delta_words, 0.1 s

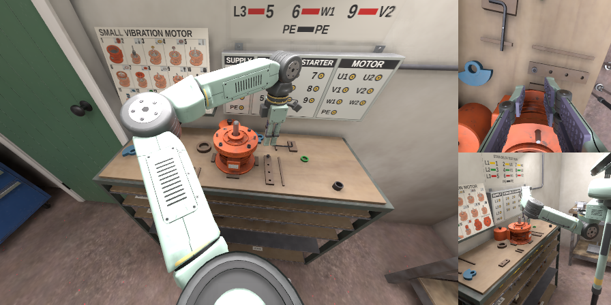R 152 360 464, 1 100 1, 7 1 -100, 29. Base. Head 9 43. Camera 495, 0 68 73, 100 0 0

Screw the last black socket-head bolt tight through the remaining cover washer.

R right 12 down 41 away 2 tipnear 1 ccw 16
